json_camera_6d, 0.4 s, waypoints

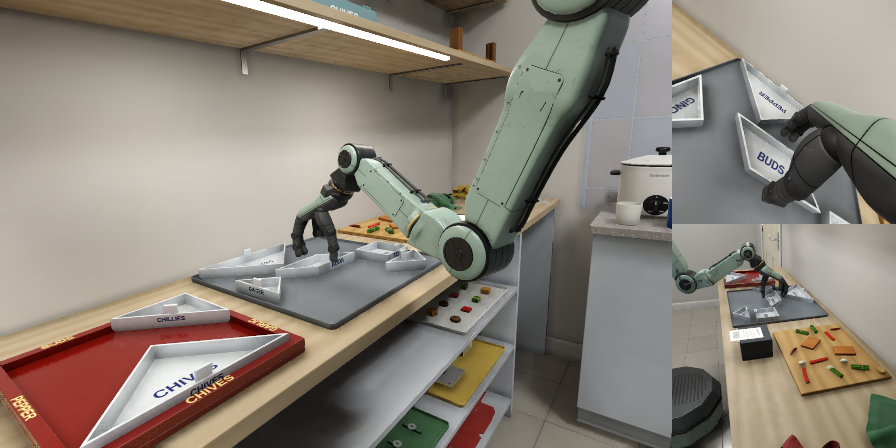R -49 71 1014, 5 98 21, -77 -10 63, 88, tips 19 2 149, 31 109 150, 8 110 150, -13 48 80. Base. Camera 333, -4 -98 -21
{"arm": {"position": [-0.049, 0.071, 1.014], "rotation": [-0.631, 0.195, -0.750, -0.774, -0.098, 0.626], "gripper": 0.088, "thumb": [0.019, 0.002, 0.149], "index": [0.031, 0.109, 0.150], "middle": [0.008, 0.110, 0.150], "ring": [-0.013, 0.048, 0.080]}, "base": [0.000, 0.000, 0.000]}

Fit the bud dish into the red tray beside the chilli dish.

{"arm": {"position": [-0.048, 0.089, 1.018], "rotation": [-0.631, 0.196, -0.750, -0.774, -0.100, 0.625], "gripper": 0.088, "thumb": [0.019, 0.002, 0.149], "index": [0.031, 0.109, 0.150], "middle": [0.008, 0.110, 0.150], "ring": [-0.013, 0.049, 0.079]}, "base": [0.000, 0.000, 0.001]}
